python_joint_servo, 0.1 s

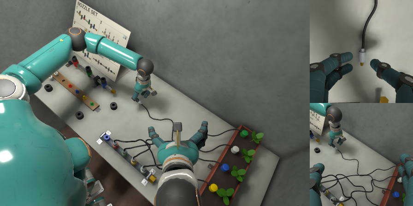R joints 72 84 -11 132 96 -68 102, 432 -145 390, 57 58 -58, 80 -56 22, 126, tips 0 -75 146, 12 74 147, -12 74 147. L joints 93 56 -77 92 88 -85 69, 518 190 64, -3 7 -100, -97 -23 1, 30, tips 0 24 145, 12 -23 146, -12 -23 147. Torso joints 446. Base. Camera 237 -269 850, 35 42 -84, 84 -55 7
right.servo_j([1.252, 1.473, -0.187, 2.311, 1.684, -1.180, 1.775])
right.gripper.move(0.126)
right.move_thumb(0.000, -0.075, 0.146)
right.move_index(0.012, 0.074, 0.147)
right.move_middle(-0.012, 0.074, 0.147)
left.servo_j([1.627, 0.979, -1.349, 1.608, 1.540, -1.490, 1.213])
left.gripper.move(0.030)
left.move_thumb(0.000, 0.024, 0.145)
left.move_index(0.012, -0.023, 0.146)
left.move_middle(-0.012, -0.023, 0.147)
torso.move(0.446)
base.move(0.000, 0.000, 0.000)

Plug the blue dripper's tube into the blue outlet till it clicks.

right.servo_j([1.251, 1.474, -0.185, 2.311, 1.684, -1.179, 1.774])
left.servo_j([1.623, 0.972, -1.355, 1.607, 1.526, -1.487, 1.226])
left.move_thumb(0.000, 0.025, 0.146)
left.move_index(0.012, -0.023, 0.147)
